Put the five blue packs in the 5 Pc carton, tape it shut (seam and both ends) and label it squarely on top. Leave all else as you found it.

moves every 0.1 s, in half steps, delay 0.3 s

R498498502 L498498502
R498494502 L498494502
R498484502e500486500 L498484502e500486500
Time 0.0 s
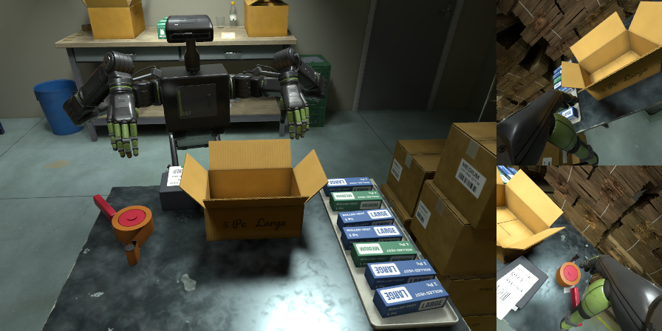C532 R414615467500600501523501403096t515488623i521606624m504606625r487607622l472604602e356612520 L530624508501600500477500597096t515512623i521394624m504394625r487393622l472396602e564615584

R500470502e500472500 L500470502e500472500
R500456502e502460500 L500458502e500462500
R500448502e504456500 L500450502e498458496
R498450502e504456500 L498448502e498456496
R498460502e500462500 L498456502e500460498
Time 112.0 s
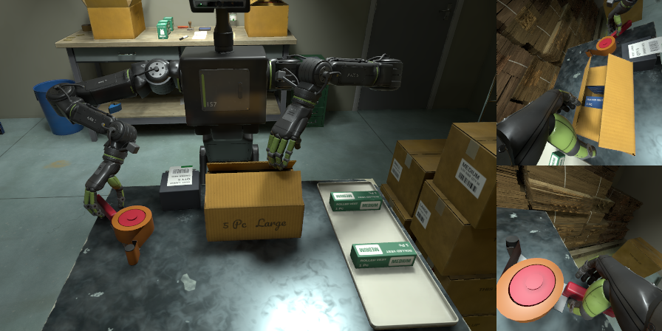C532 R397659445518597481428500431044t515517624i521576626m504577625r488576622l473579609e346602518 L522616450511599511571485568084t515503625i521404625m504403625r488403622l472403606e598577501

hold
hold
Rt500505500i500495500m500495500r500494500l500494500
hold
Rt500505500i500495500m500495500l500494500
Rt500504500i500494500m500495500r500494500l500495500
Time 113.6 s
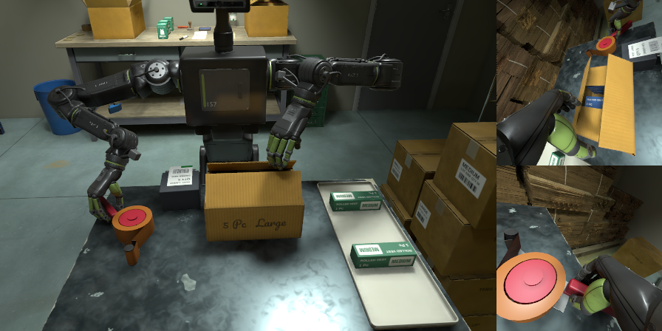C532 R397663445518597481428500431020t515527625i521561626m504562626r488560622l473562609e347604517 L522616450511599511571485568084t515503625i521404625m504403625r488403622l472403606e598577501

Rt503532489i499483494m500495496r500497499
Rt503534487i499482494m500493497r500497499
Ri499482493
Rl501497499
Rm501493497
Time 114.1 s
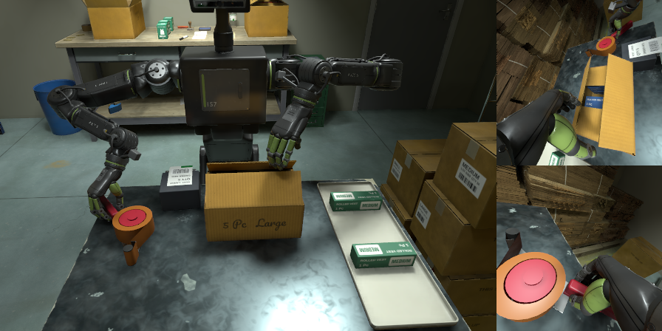C532 R397663445518597481428500431017t515527624i521559625m504559625r488559621l472557609e347604517 L522616450511599511571485568084t515503625i521404625m504403625r488403622l472403606e598577501

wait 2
R496490492504494504500
R489478481509486510500
R480462463513476517500e501486484
R473450451517466523500
R475444441517458525500
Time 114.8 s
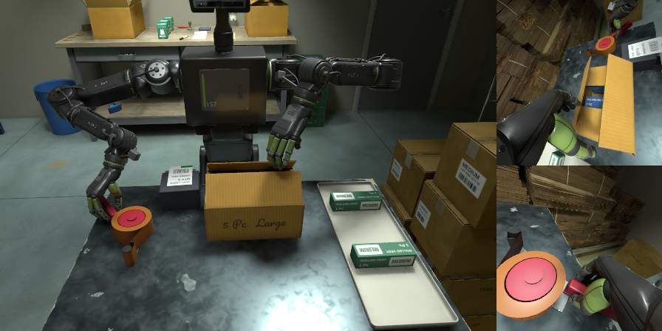C532 R396661443516598485432500427016t516528625i522559626m504559625r487558621l473556609e347604517 L522616450511599511571485568084t515503625i521404625m504403625r488403622l472403606e598577501

R478448437516454527500
R484454435511452525500
R488458433509452524500
R492462432507450524500
R496464434505448524500
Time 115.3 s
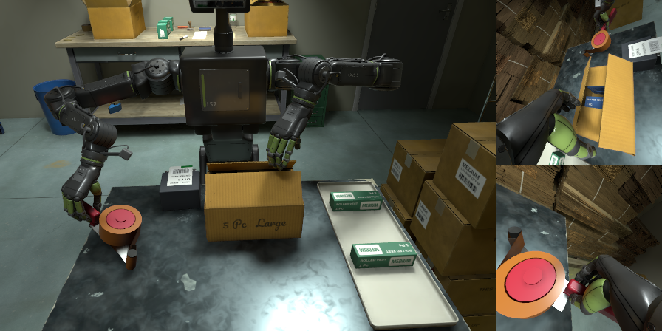C532 R389650429497600500460499408016t516527625i522559626m504559625r487558621l473555609e348602510 L522616450511599511571485568084t515503625i521404625m504403625r488403622l472403606e598577501

R504466438501448522500
R513466441499448522500
R523468447495448522500
R529470450493448522500t501533487i498481492m500495498l501500500
R531472454493448522500
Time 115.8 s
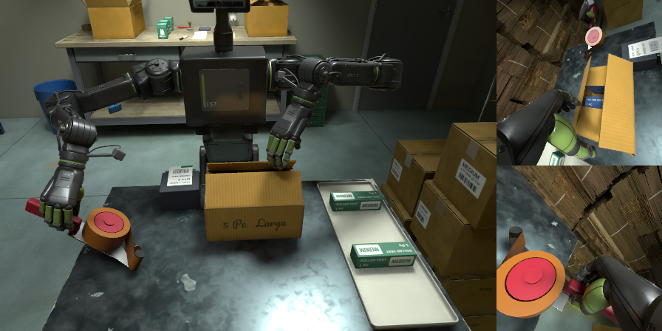C532 R387641410477597497507499400016t516527625i522559626m504558625r487557621l473555609e353603499 L522616450511599511571485568084t515503625i521404625m504403625r488403622l472403606e598577501

R534472456493448520500e518490471
R536472464491450519500
R539472474487450519500
R541476486485448517500
R546476491483448515500
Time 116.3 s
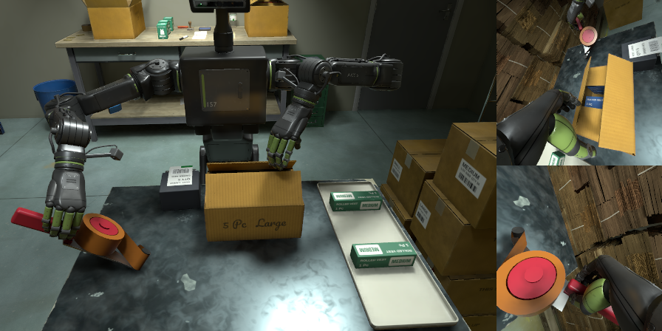C532 R395633396464590476554498416016t516528625i520559626m504559625r487557621l474555609e359602491 L522616450511599511571485568084t515503625i521404625m504403625r488403622l472403606e598577501

R544476495481450515500
R542476502481450515500t500533487l499500500
R537474512477450513500
R533470524473452512500
R528462534471456510500
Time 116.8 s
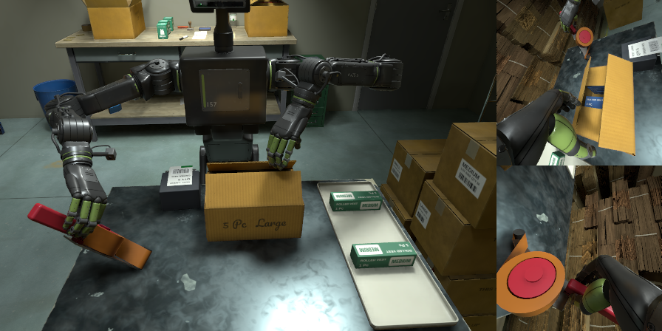C532 R406627391470578445586498450016t516528625i520559626m504559625r487557620l474555609e360601489 L522616450511599511571485568084t515503625i521404625m504403625r488403622l472403606e598577501

R524456543468458508500
R515446551464462508500
R505438554465466510500t499532487
R493438550471474518500
R481446545478482527500
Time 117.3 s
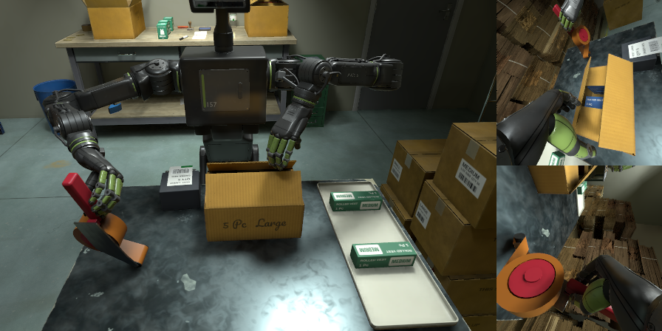C532 R415617397492556418599499490016t516528625i520560626m504559625r487557621l473555609e354601497 L522616450511599511571485568084t515503625i521404625m504403625r488403622l472403606e598577501

R468454536482490537500
R462462528487496545500
R459466526489498551500t498531487i500479491r501498500
R459468526489498551500
R459468526491500549500
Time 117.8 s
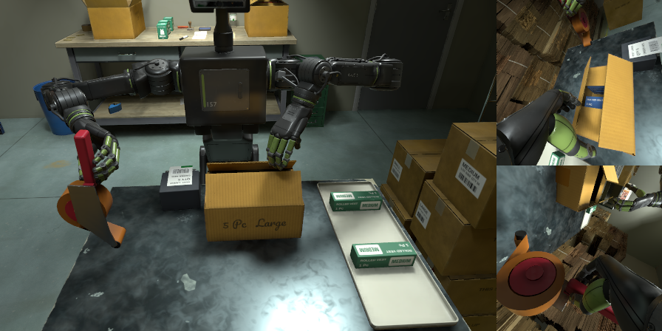C532 R410603409498534406597523506016t516529624i520560626m504559625r487557621l473555609e348596510 L522616450511599511571485568084t515503625i521404625m504403625r488403622l472403606e598577501

R463470524491500545500
R473478520492500535500
R483484513495500522500
R492490506499500512500t496532487m500495498r500497499l501498500
hold
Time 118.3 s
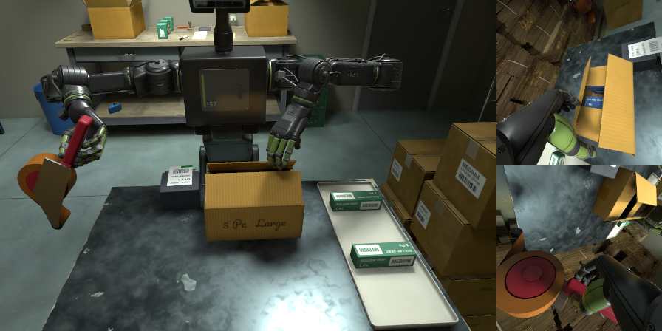C532 R398595415486521403577564503016t517528624i525560626m504559625r488558622l473556609e346591515 L522616450511599511571485568084t515503625i521404625m504403625r488403622l472403606e598577501

hold
R502496504
hold
Rt495531487i494478490r500496499l501498499 B498506500
B493515501
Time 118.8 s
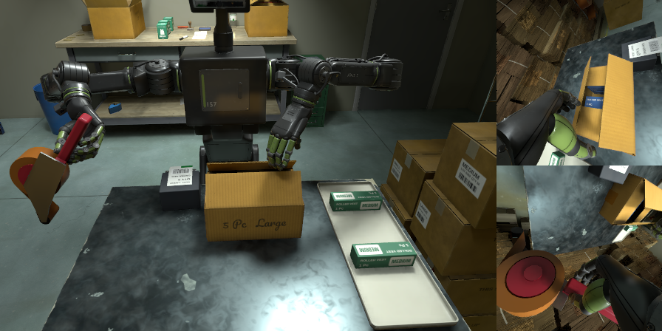C532 R397594416485519403574568503016t518528624i525560626m504559625r488557621l473555609e346591515 L522616450511599511571485568084t515503625i521404625m504403625r488403622l472403606e598577501

R508494504498500504500 B488526501
Rt496529488m501495499r500498499l499500500 B484536502
Rt493528489r500498499l499501500 B481545502
B478551503
R500496502 B476556503
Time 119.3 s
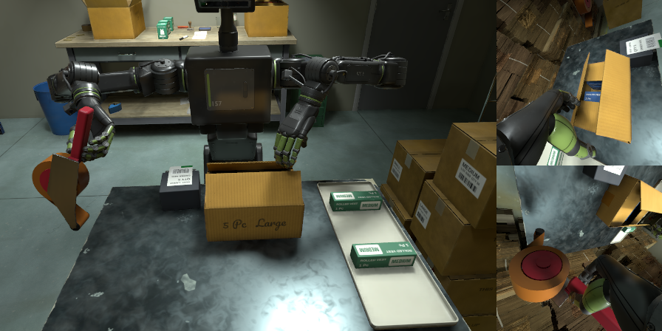C532 R404595419486519403573568503016t517530624i515562626m504559625r488554621l474553608e351591518 L529616454511599511571484568084t515503625i521404625m504403625r488403622l472403606e604577505

Rt493528489i504474490m500494498 B474559503
B474559503
Rt492528488r500499500 B474558503
Rt492530487i497477490m501495497r501496499 B476555503
Rt493532487i495481492m501496498 B478550503
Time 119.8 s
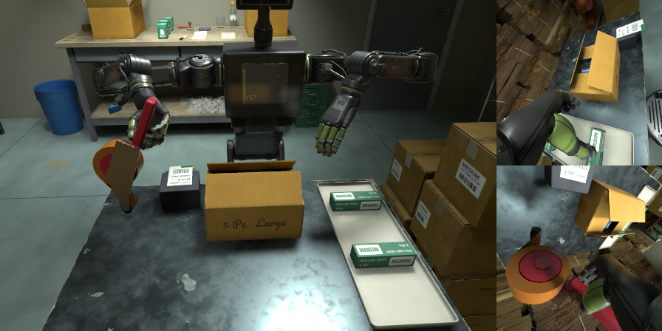C532 R436594433487519403573568503016t517530624i520562626m504559626r488554621l473554608e379591530 L560616469511599511570485569084t515503625i521404625m504403625r488403622l472403606e632577520

B481543502
Ri499478490 B485535502
B489526501
Rt492529488i503475490r500496498 B493515501
hold
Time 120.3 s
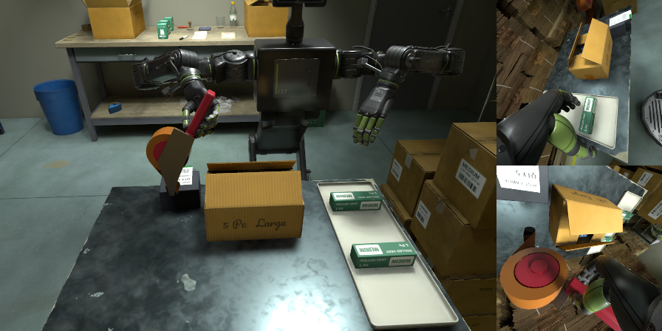C532 R464594447487519403573568504016t516530624i518562626m504559626r488555621l473555609e408591544 L588616484510599511570485570084t515503625i521404625m504403625r488403622l472403606e660577535

Rt492528488i504474489m500494498
hold
hold
Rt492530488i496479492m500495498
Rt494534487i494486494m500498499
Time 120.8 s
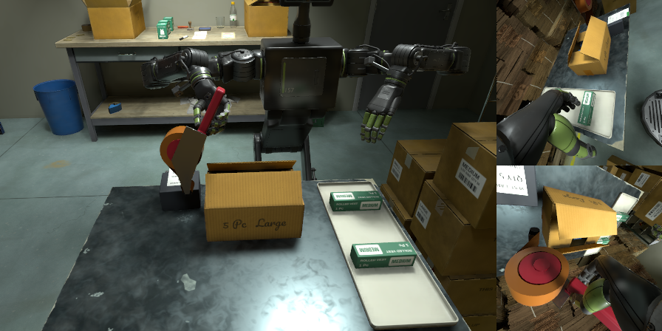C532 R468595449488519403573568504016t515528624i524560626m504559626r487556622l473555609e415591547 L592616486511599511570484570084t515503625i521404625m504403625r488403622l472403606e667577539

hold
Ri498480491m501497498
Rt493529488i499476490m501495498
hold
hold
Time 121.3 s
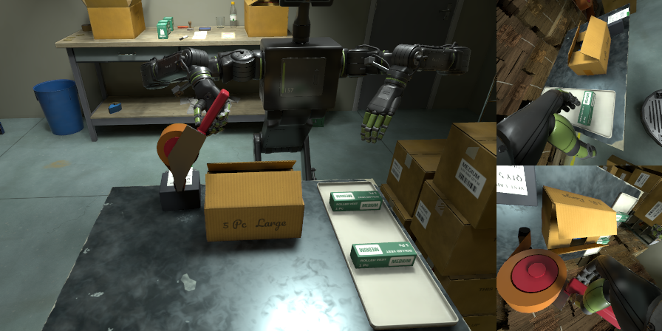C532 R469594449488519403573568504016t515530624i520562626m503560626r487556621l473555609e415591547 L593616486511599511570485570084t515503625i521404625m504403625r488403622l472403606e668577540

Ri504474489e504512496
Re504522492
Re505524490
Ri499477490e507528486
Ri497480491e509534483
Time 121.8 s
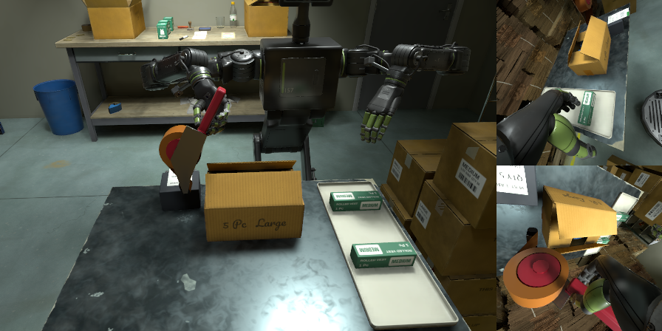C532 R469594449488519403573568504017t514529624i519562626m504560626r487555621l473555609e415592547 L593616486511599511570485570084t515503625i521404625m504403625r488403622l472403606e667577540

Rt495531487i496481492m500496498e511540481
R500496504i494484493e515544479
R500496504500502500500i498480492e519550477
Re524556473
Rt496530488i498478490e530558468
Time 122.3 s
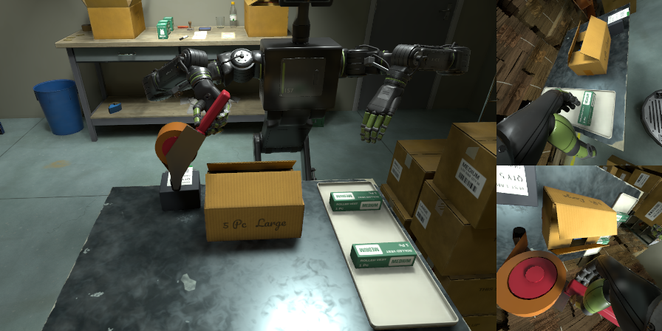C532 R469594449488519402573569504017t513528624i522560626m504559625r487556621l473555609e417600543 L593616486511599511570485570084t515503625i521404625m504403625r488403622l472403606e668577540

Re538558462
R502496502e544560461
Re552558459
R502496504i500476490e550548463
R502496504e531526476
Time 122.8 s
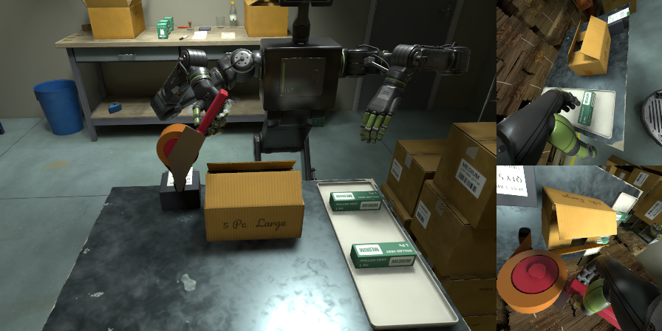C532 R469594449488519403573568504017t513529624i520561626m504559626r487556621l473555609e424615536 L593616486511599511570485570084t515503625i521404625m504403625r488403622l472403606e668577540

hold
R500496504t497530488i496479491r501494497
hold
hold
R494498502502500496500 L488498497t500509499i500493500m500490500r500490500l500493496
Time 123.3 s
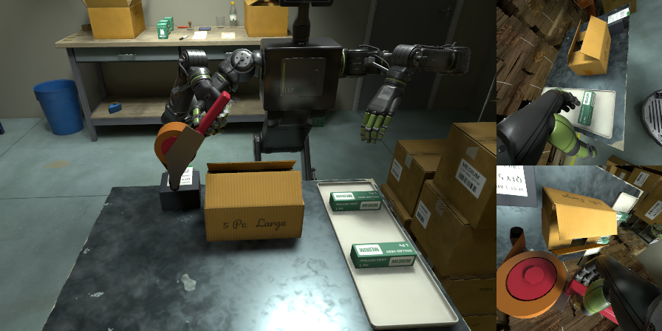C532 R469594449488518402573568504017t513527624i525559626m504559625r487556622l473555609e434625529 L593616486511599511570485570084t515503625i521404625m504403625r488403622l472403606e668577540

R484500501501500486500 L471498488498500502500t500518494i500479492m500481494r500481494l500485491
R466506500501500476500t498531488i497479491m500497499r501495498 L449498477t501519492i500482492m500483494r500483494l499482488
R454510499502500466500 L428498468496498504500t502515492m500488494
R446512497504502458500 L412498463494498504500t500507496i500493496m500493496r500493496
R442514497503502454500 L406498459494498504500t496503498e436488434
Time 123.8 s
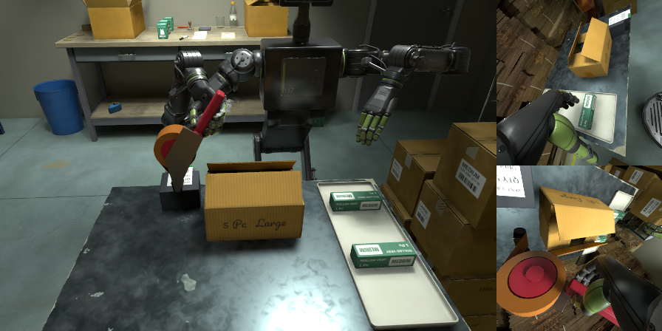C532 R467595449489520403578562504017t513528624i523560626m504559625r488556621l473555609e433626530 L588616484510599510570486570096t515515622i521392623m504391623r488390619l472393600e666576537

R442514497501500452500 L403498457494498506500t499501499e428486436
R444512497501500452500t499531488 L405496457494498506500t499500499e422488440
R444512497503502454500 L405496457494498506500
R444512497503502454500 L405498457494498506500t501500500
R444512497503500454500 L405498457494498506500
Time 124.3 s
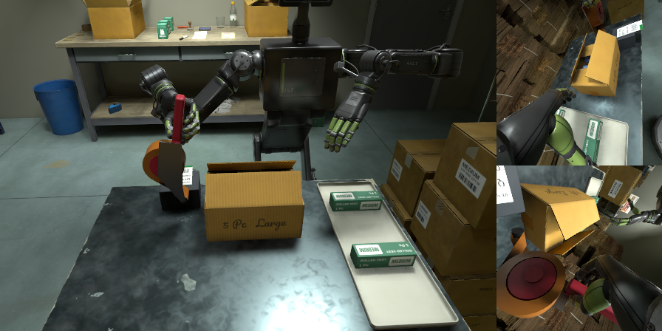C532 R451599447499525403597524506017t514527624i524559626m504559625r488556621l473555609e436635536 L563616472506600507569491572096t514525616i521381617m504381617r488381614l471384593e650573520

R444512497503500452500 L405498457494498506500
R444514497503502452500 L405502457494498504500e408502467
R446520497503502452500t501532488i495479491l501499500 L407510457494500504500e406504473
R454534499503500454500 L418522463
R460550498503500454500 L430536468
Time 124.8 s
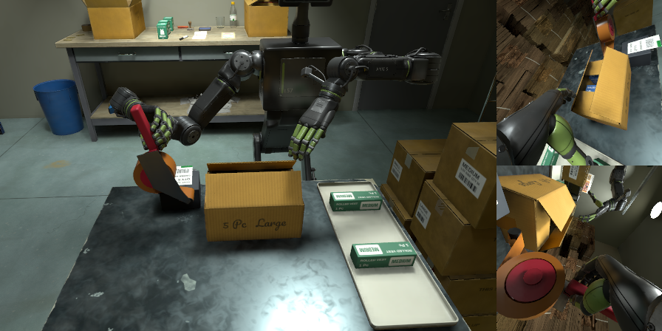C532 R435604446511526404597477505017t514527624i524558626m504559625r488557621l473555609e440639536 L536616459502600502568497573096t515525616i521381617m504381617r488380614l471384593e627573506

R470562498502502458500i504481492l500499500 L453550477498498502500
R478566499502502464500 L473560488
R488552503503500474500 L492564494
R494532502501500482500 L500562500e492532496
R496512502t504533488m500498499l498497499 L504556504e496522498
